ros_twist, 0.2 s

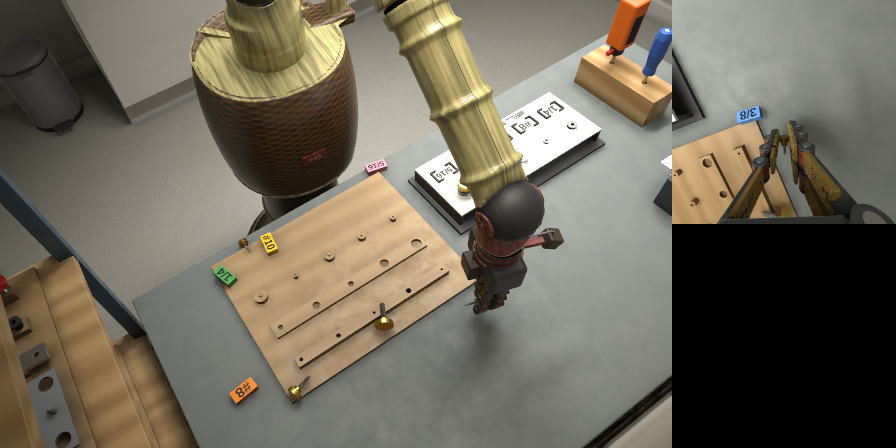R 721 89 53, -6 6 -100, 97 -22 -7, 14. Base. Camera 1026 -256 891, -55 19 -81, 45 89 -9

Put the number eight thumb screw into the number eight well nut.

twist: {linear: {x: -0.090, y: 0.123, z: 0.048}, angular: {x: 0.47, y: 0.34, z: 0.38}}
gripper: {position: 0.000}
cmd_vel: {linear: {x: 0.000, y: 0.000}, angular: {z: 0.00}}
